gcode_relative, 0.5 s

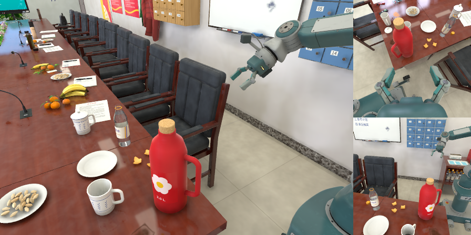R 403 179 427, 28 69 -67, 93 -37 1, 70. Base. Camera -63 670 694, 74 -43 -51, -52 -86 -2

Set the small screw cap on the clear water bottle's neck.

G91 G1 X0.0 Y-0.4 Z0.0
M100 (base) 111.3 -0.9 -0.1
